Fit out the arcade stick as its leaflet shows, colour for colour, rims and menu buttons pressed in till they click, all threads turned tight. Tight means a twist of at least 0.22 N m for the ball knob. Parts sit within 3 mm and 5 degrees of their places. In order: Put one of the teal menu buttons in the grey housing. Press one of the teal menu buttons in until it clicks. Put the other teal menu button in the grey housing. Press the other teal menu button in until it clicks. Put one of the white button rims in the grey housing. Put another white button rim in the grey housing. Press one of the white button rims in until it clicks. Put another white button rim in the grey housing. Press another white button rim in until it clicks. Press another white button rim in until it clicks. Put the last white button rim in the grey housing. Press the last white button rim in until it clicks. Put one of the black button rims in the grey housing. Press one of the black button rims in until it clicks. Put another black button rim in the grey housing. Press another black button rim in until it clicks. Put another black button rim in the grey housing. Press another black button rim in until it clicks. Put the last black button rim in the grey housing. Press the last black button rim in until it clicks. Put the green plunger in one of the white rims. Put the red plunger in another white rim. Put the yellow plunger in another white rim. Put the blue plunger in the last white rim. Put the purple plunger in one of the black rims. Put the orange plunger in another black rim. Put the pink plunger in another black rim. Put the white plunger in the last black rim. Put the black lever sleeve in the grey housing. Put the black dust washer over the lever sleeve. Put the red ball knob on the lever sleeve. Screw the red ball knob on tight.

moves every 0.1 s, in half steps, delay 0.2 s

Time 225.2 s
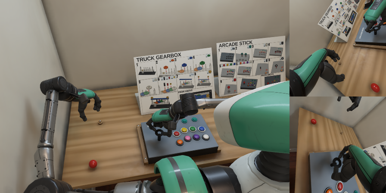C539 R514676403500600500413500550020t517523607i517569608m507545563r490541557l478541551e620634397 L444648408500600500450500414053t515487624i524420625m507419626r490459566l479461559e440630312

hold
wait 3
R502512500
R502522500
R502522502
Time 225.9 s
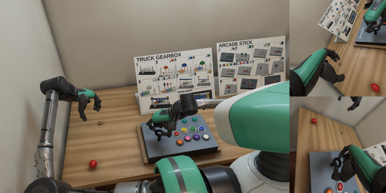C539 R514677403500600500413500550020t517523607i517569608m507545563r490542556l478541551e620634397 L444647408500600500450500414053t515487624i524420625m507419626r490459566l479461559e440630312

R499512504
R499506504
R500504502
R500508500
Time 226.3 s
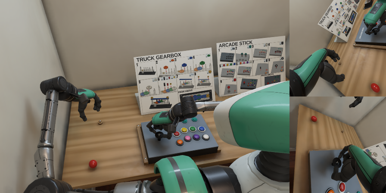C539 R514680404500600500413500550020t517523607i517569608m507545563r490542556l478541551e620636397 L444648408500600500450500414053t515487624i524420625m507419626r490459566l479461559e440630312

R500510500
R500516498
R500522498
R500526500
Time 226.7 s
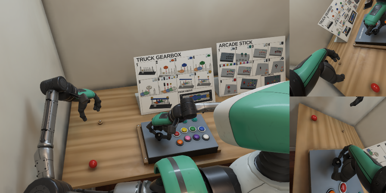C539 R514683404500600500413500550020t517523607i517569608m507545563r490542556l478541551e620637397 L444648408500600500450500414053t515487624i524420625m507419626r490459566l479461559e440630312

R500524500
R500514500t499507497r500501499
hold
Rt498506498
